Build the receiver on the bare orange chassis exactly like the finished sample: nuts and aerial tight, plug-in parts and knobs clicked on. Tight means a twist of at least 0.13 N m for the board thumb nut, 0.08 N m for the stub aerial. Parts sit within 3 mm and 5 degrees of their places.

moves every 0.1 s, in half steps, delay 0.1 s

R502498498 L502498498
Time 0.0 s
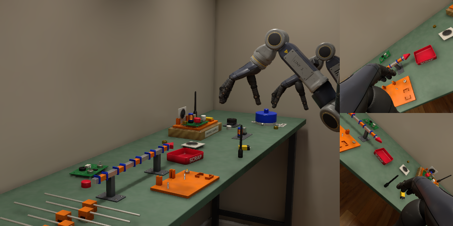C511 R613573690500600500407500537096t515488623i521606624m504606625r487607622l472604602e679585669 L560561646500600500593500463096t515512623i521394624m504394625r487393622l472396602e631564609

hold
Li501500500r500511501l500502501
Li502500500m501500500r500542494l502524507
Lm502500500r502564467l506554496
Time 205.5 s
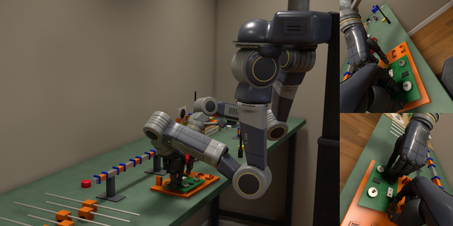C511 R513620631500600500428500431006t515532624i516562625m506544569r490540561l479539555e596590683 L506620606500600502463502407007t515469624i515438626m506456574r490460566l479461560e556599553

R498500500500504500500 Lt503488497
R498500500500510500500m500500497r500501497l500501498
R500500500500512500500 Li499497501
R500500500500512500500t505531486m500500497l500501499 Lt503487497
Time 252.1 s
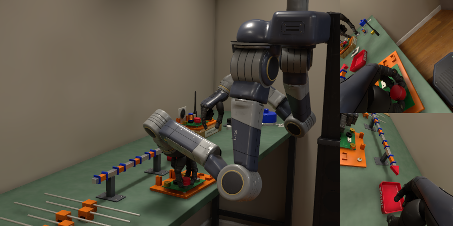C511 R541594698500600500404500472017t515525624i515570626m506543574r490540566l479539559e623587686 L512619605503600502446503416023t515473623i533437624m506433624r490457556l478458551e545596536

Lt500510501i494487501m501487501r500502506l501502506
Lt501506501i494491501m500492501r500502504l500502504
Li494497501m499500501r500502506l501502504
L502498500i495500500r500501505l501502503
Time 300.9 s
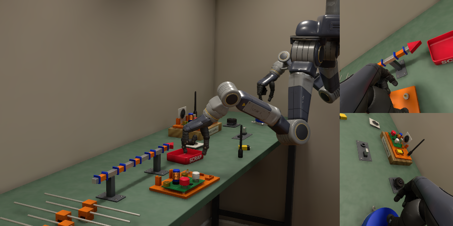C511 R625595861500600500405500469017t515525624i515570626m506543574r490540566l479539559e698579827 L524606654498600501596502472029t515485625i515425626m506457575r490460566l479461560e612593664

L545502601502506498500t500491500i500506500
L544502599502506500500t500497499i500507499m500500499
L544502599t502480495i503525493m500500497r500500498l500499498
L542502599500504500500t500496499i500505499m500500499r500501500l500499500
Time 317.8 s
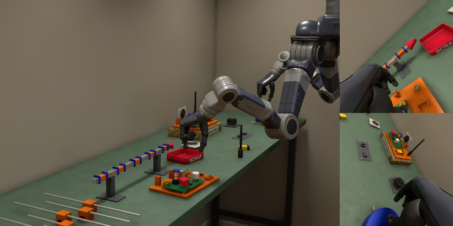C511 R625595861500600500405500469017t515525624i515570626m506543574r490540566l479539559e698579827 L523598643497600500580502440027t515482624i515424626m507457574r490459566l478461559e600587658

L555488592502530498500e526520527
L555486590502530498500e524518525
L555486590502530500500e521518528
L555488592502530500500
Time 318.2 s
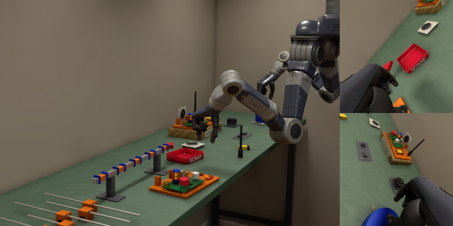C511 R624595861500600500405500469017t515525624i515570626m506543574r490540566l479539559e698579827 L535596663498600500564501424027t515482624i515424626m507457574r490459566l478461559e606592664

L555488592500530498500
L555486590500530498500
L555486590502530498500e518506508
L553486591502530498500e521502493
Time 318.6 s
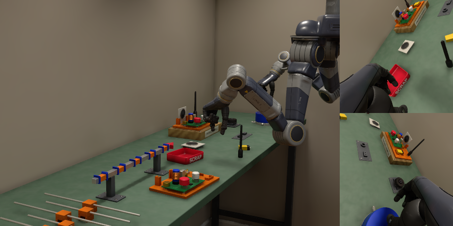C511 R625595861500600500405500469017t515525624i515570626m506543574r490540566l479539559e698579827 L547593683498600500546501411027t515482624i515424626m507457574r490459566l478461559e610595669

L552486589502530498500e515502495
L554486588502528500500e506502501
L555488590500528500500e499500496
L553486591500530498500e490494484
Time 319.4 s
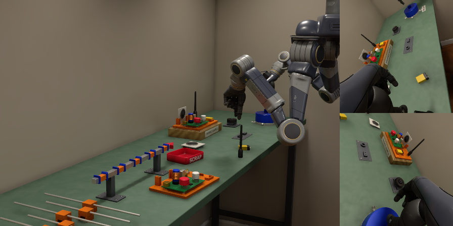C511 R625595861500600500405500469017t515525624i515570626m506543574r490540566l479539559e698579827 L571587724499600499503499400027t515482624i515424626m507457574r490459566l478461559e606593666

L545538572502510500500
L532570550
L518586527
L506580511
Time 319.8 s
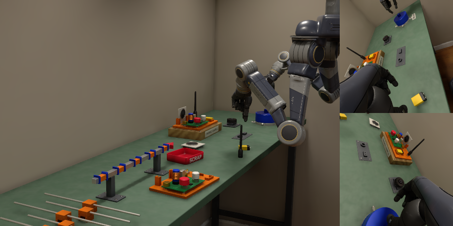C511 R624595861500600500405500469017t515525624i515570626m506543574r490540566l479539559e698579827 L580598738500600500496500400027t515482624i515424626m507457574r490459566l478461559e623598679

L500572502e609496613
L502568498e581486589
L503560497e556484557
L501538496e529490528
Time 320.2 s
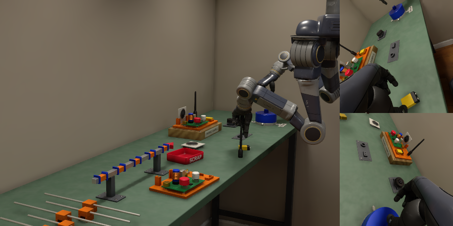C511 R625595862500600500405500469017t515525624i515570626m506543574r490540566l479539559e698579827 L580614739500600500497500400027t515482624i515424626m507457574r490459566l478461559e642596699

Le508496508
L502500498
L502498500500500500500
hold
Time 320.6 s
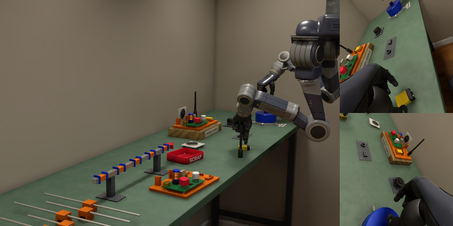C511 R625595861500600500405500469017t515525624i515570626m506543574r490540566l479539559e698579827 L580618739500600500496500400027t515482624i515424626m507457574r490459566l478461559e644596700

L502512498
L499526496
L500532498
L500530498
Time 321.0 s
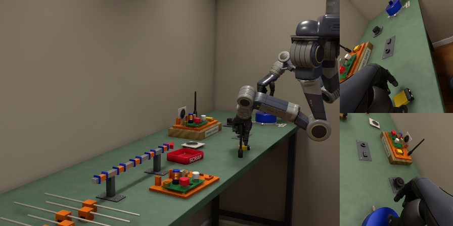C511 R625595861500600500405500469017t515525624i515570626m506543574r490540566l479539559e698579827 L580621739500600500496500400027t515482624i515424626m507457574r490459566l478461559e646595702

L500520498
hold
hold
hold
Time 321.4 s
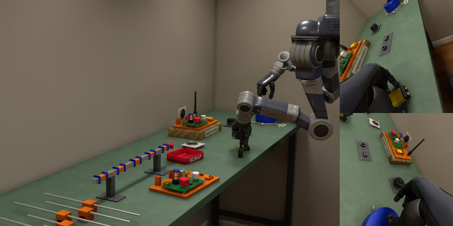C511 R625595861500600500405500469017t515525624i515570626m506543574r490540566l479539559e698579827 L580625739500600500496500400027t515482624i515424626m507457574r490459566l478461559e647595702

hold
hold
L501498496
hold
L499500496
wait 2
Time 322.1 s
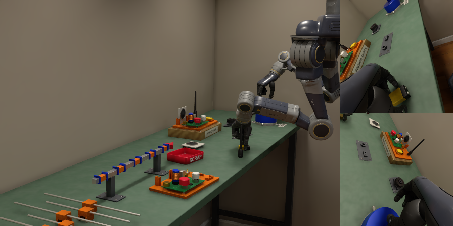C511 R625595861500600500405500469017t515525624i515570626m506543574r490540566l479539559e698579827 L580625739500600500496500400027t515482624i515424626m507457574r490459566l478461559e647595702

Lt500495500i500505500
hold
Lt500495500i500505500
Lt500496500i500506500
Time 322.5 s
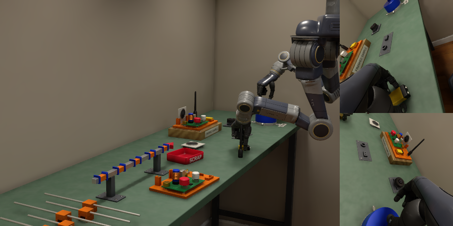C511 R625595861500600500405500469017t515525624i515570626m506543574r490540566l479539559e698579827 L580625739500600500496500400020t515478624i515428626m507457574r490459566l478461559e647595702

Lt500497500i500506500
Lt500497500i500506500
Lt500497500i500506500
Lt500496500i500506500
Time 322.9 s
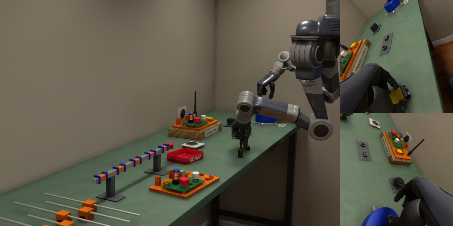C511 R625595861500600500405500469017t515525624i515570626m506543574r490540566l479539559e698579827 L580625739500600500496500400014t515475624i515435626m507457574r490459566l478461559e647595702

Lt500499500i500502499
Lt500493498i501509497m500500499r500500499
Lt501483495i503518494m500500497r500500497l501499498
Lt502474491i504525490
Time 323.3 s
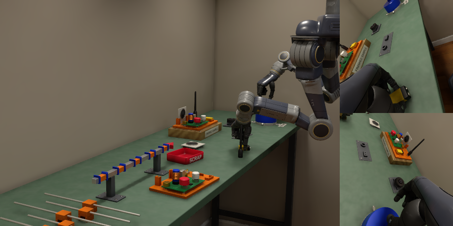C511 R625595861500600500405500469017t515525624i515570626m506543574r490540566l479539559e698579827 L580625739500600500496500400012t515474624i515437625m507457573r490459565l479461559e647595702

Lm500500497r500500497l501499497
Lm500500497r500500497
Lm500500497l500500498
Lm500500497r500500497l500500498
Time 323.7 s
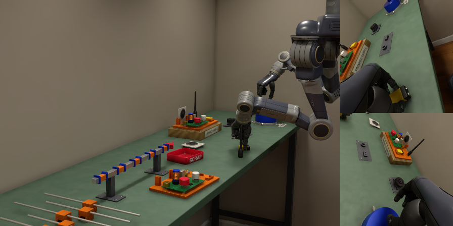C511 R625595861500600500405500469017t515525624i515570626m506543574r490540566l479539559e698579827 L580625739500600500496500400011t515473624i515438625m507456569r490459562l479460556e647595702

hold
L502494498m500500497r500500497l500499498
L502484498
L502476498m500500497r500499497l500499498
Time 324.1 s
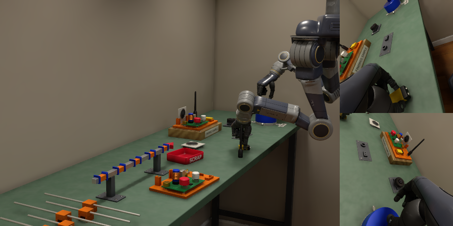C511 R625595861500600500405500469017t515525624i515570626m506543574r490540566l479539559e698579827 L580623739500600500497500400011t515473624i515438625m507456566r491459559l479459553e646595702

L502470498500500498500e484506491
L502472498m500499498l500499498
L500484498m500499498r499499499
hold
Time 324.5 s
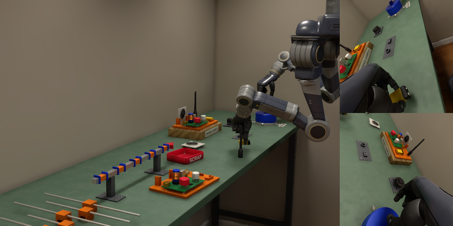C511 R625595861500600500405500469017t515525624i515570626m506543574r490540566l479539559e698579827 L580618739501600500496500400011t515473624i515438625m507456564r490458557l478458551e643596700

L502500498
hold
L502488498
L500460498
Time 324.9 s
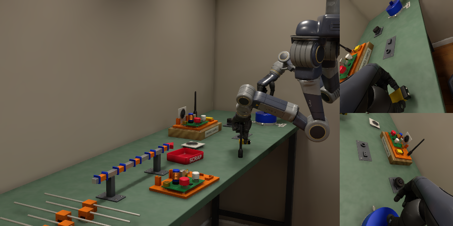C511 R625595861500600500405500469017t515525624i515570626m506543574r490540566l479539559e698579827 L580617739501600500497500400011t515473624i516438625m507455563r490458557l478458551e643596699

L497434497
L496420493500498502500
L499416488
L492416471502500498500
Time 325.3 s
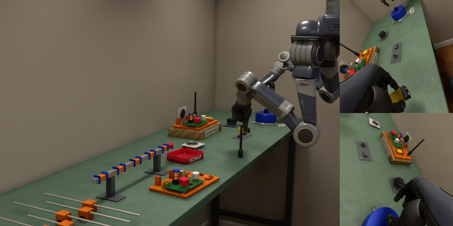C511 R625595861500600500405500469017t515525624i515570626m506543574r490540566l479539559e698579827 L579601738500600499497499400011t515473624i516438625m507455563r490458557l478458551e623598679

L479418451
L473438444502490500500e437470438
L475466444502478500500e487486462
L478484447500468500500e518500488
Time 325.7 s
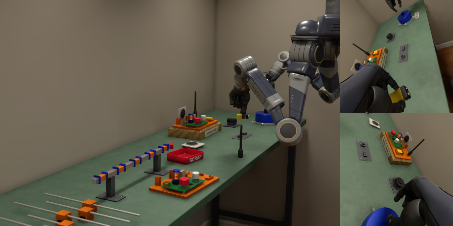C511 R624595861500600500405500469017t515525624i515570626m506543574r490540566l479539559e698579827 L574588727501600500505500400011t515473624i516438625m507455563r490458557l478458551e608593665

L481492453500464500500e527508502
L480496455498462500500
L480498455498462500500
L480498455498462500500
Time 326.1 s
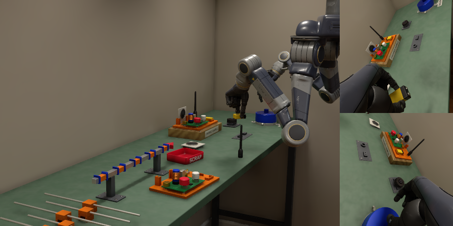C511 R625595861500600500405500469017t515525624i515570626m506543574r490540566l479539559e698579827 L569587717500600500533499406011t515473624i516438625m507455563r490458557l478458551e615595666

L482496455500462500500
L482496455500462500500
L482496457498464500500
L480496457498464500500
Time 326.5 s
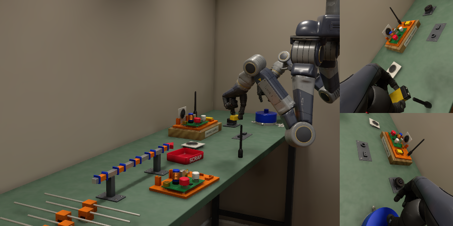C511 R625595861500600500405500469017t515525624i515570626m506543574r490540566l479539559e698579827 L565586708501600499558499419011t515473624i516438625m507455563r490458557l478458551e619596668

L480496455498462500500
L482496455498462500500
L482496455500464502500
L482496455500464502500
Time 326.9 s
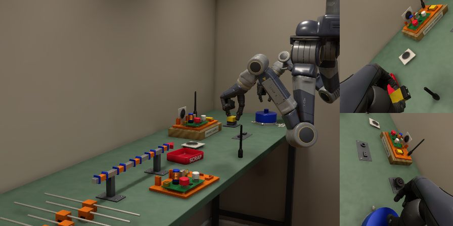C511 R625595861500600500405500469017t515525624i515570626m506543574r490540566l479539559e698579827 L560585698501600499579499439011t515473624i516438625m507455563r490458557l478458551e621596670

L482496457498462500500
L480496457498462500500e500496490
L480498455498462500500t503475492r500499499e499496488
L482498455498462500500
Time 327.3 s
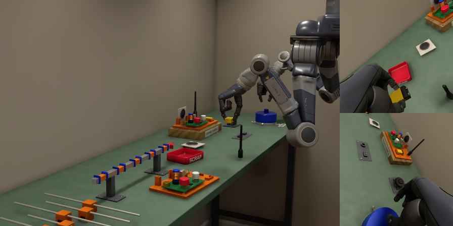C511 R625595861500600500405500469017t515525624i515570626m506543574r490540566l479539559e698579827 L556585689501600498593499464011t515473624i516438625m507455563r490458556l478458551e621596668

L482496455500462500500
L480496455500464500500
L480496457498464500500
L482496457498462500500
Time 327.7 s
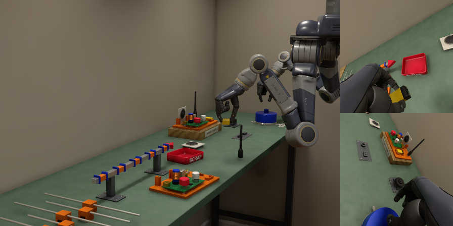C511 R625595861500600500405500469017t515525624i515570626m506543574r490540566l479539559e698579827 L551584679501600498600498492011t515473624i516438625m507455563r490457556l478458551e619595666

L482496455498462500500
L482496457500462502500
L482496457500462502500
L482496455498464500500e483488477
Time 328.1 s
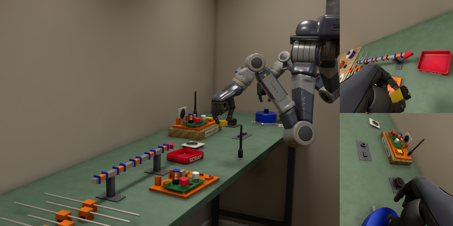C511 R625595861500600500405500469017t515525624i515570626m506543574r490540566l479539559e698579827 L547583670501600499598499522011t515473624i516438625m507455563r490457556l478458551e616594663

L480496457498464500500e480488476
L480496455498462500500e479488480
L482496455500462500500e478488482
L482496457500462500500e478488484
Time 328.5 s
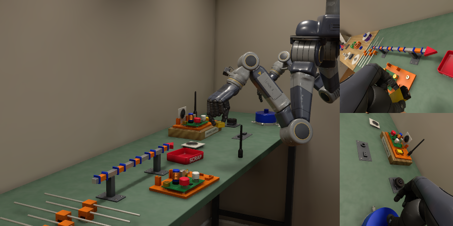C511 R624595861500600500405500469017t515525624i515570626m506543574r490540566l479539559e698579827 L542583660502600498588499548011t515473624i516438625m507455563r490457556l478458551e611591659

L482496457498462500500e476488485
L482496457498464500500e474486483
L482498457500464500500
L482498457500462500500
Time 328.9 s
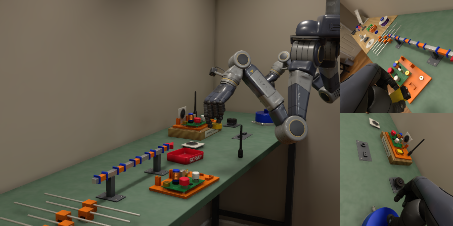C511 R625595861500600500405500469017t515525624i515570626m506543574r490540566l479539559e698579827 L537582651502600499570499571011t515473624i516438625m507455563r490457556l478458551e605588655

L482502455498462500500
L476520446498474500500
L472544437498486500500
L478572447e531516512
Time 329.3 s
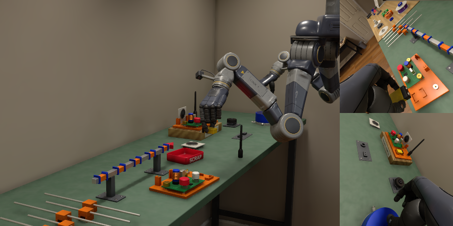C511 R624595861500600500405500469017t515525624i515570626m506543574r490540566l479539559e698579827 L532587639503600498554500584011t515473624i516438625m507455563r490457556l478458551e603587654

L489594468e547528527
L497604486e550532542
L502604498e547530547
L502590502
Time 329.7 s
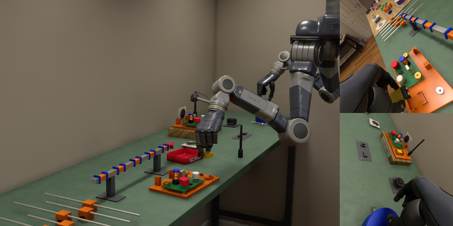C511 R625595861500600500405500469017t515525624i515570626m506543574r490540566l479539559e698579827 L530609634503600498554500584011t515473624i516438625m507455563r490457556l478458551e613593662

L502568502500500502500
L502538502
L502514500
hold
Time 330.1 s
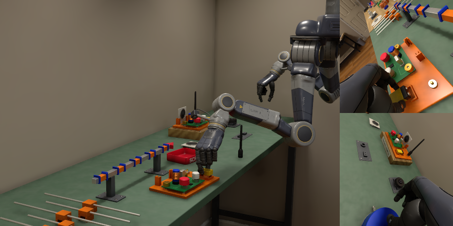C511 R624595861500600500405500469017t515525624i515570626m506543574r490540566l479539559e698579827 L530619635502600498554500584011t515473624i516438625m507455563r490457556l478458551e617595666

L502498500
hold
hold
hold
L502498502
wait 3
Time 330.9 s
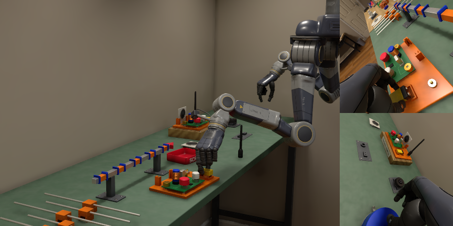C511 R625595861500600500405500469017t515525624i515570626m506543574r490540566l479539559e698579827 L530619635502600498554500584011t515473624i516438625m507455563r490457556l478458551e617595667

L502500498
L500502498
L498504498502500500500
L498504500
L500506500
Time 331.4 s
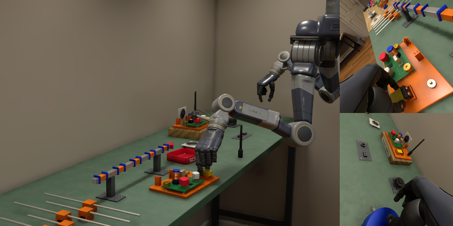C511 R624595861500600500405500469017t515525624i515570626m506543574r490540566l479539559e698579827 L530619635503600499554499584011t515473624i516438625m507455563r490457556l478458551e616595666

L502510500
L502510500
L504512499
L503512497
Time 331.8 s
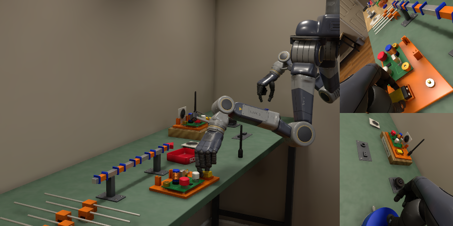C511 R625595861500600500405500469017t515525624i515570626m506543574r490540566l479539559e698579827 L530621635502600499554500584011t515473624i516438625m507455563r490457556l478458551e617595667

L502500498500500500500
hold
hold
hold
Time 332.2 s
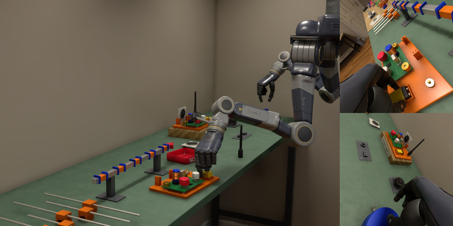C511 R625595861500600500405500469017t515525624i515570626m506543574r490540566l479539559e698579827 L530621635502600499554500584011t515473624i516438625m507455563r490457556l478458551e617595667

Lt504475491i504523491
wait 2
L502496500
L502488500
L502488498
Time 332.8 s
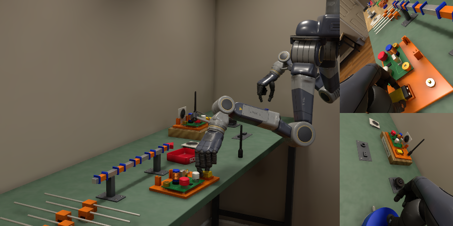C511 R624595861500600500405500469017t515525624i515570626m506543574r490540566l479539559e698579827 L530620635503600499554500584011t517472624i517437625m507455563r490457556l478458551e617595667

hold
hold
hold
L502498498502498502500
L503500495504496501500
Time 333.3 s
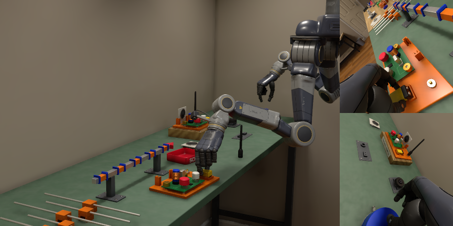C511 R625595861500600500405500469017t515525624i515570626m506543574r490540566l479539559e698579827 L530619635502600499553499585011t517472624i517437625m507455563r490457556l478458551e617595667

L503502495504496501500
L503504497
L502506500
L502510500
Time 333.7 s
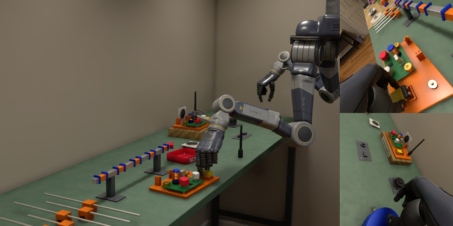C511 R625595861500600500405500469017t515525624i515570626m506543574r490540566l479539559e698579827 L530620635501600501552498585011t517472624i517437625m507455563r490457556l478458551e617595667

L502514500
L500500498500500500500
L502500498
hold
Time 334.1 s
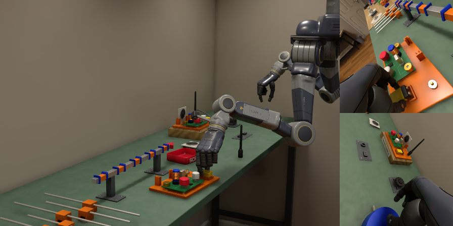C511 R625595861500600500405500469017t515525624i515570626m506543574r490540566l479539559e698579827 L530620635501600501552499585011t517473624i517437625m507455563r490457556l478458551e617595667

L502502500
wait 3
L502502502500502498500
L503500503498502498500
L501502504498502498500
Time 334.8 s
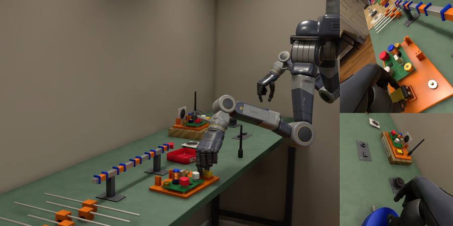C511 R625595861500600500405500469017t515525624i515570626m506543574r490540566l479539559e698579827 L530620635502600500553499585011t517472624i517437625m507455563r490457556l478458551e617595667

hold
L502506500
L502512500
L502512500
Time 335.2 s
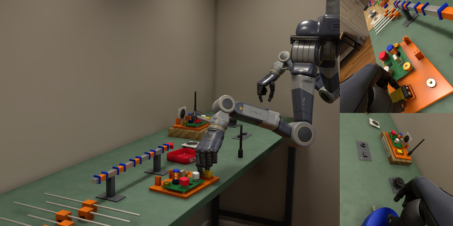C511 R625595861500600500405500469017t515525624i515570626m506543574r490540566l479539559e698579827 L530620635502600499553500585011t517472624i517437626m507455563r490457556l478458551e617595668

L502514500
L502500498
hold
hold
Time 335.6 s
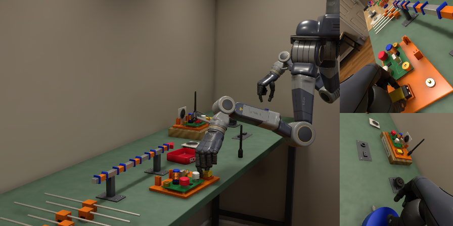C511 R625595861500600500405500469017t515525624i515570626m506543574r490540566l479539559e698579827 L530621635502600499553499585011t517472623i517437626m507455563r490457556l478458551e617595667

Lt502477492i502525490
hold
hold
hold
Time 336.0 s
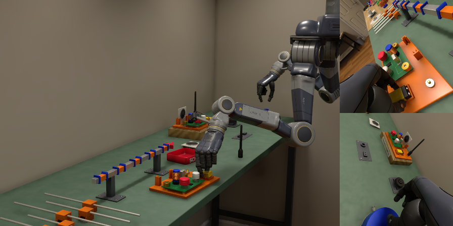C511 R624595861500600500405500469017t515525624i515570626m506543574r490540566l479539559e698579827 L530621635502600499553499585011t516472624i515437625m507455563r490457556l478458551e617595668

L504502499
L504504499500500500500
L502506500
hold
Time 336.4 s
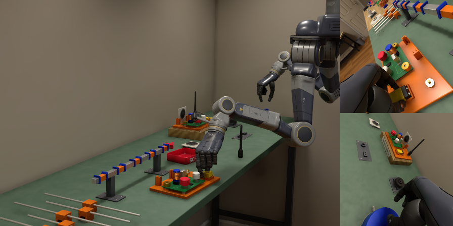C511 R625595861500600500405500469017t515525624i515570626m506543574r490540566l479539559e698579827 L530621635502600499553500585011t516472624i515437625m507455563r490457556l478458551e617595668

L502506500
L502508498
L502506500
L502504502
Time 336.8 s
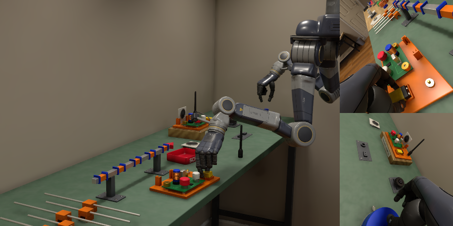C511 R625595861500600500405500469017t515525624i515570626m506543574r490540566l479539559e698579827 L530621635502600499553500585011t516472624i515437625m507455563r490457556l478458551e617595668

L502504500
L502502500
L504500499
L504502501
L504500499
L501500496
